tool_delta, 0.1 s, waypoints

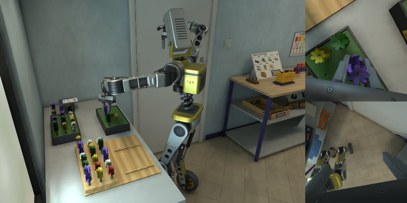R 115 364 1923, 0 100 0, 45 0 89, 110. L -314 709 1383, -9 97 -24, -93 0 36, 28. Base. Camera 839, 0 41 91, 100 0 0

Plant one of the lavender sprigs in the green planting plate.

R500500500 L499500505500500500473 B500500500
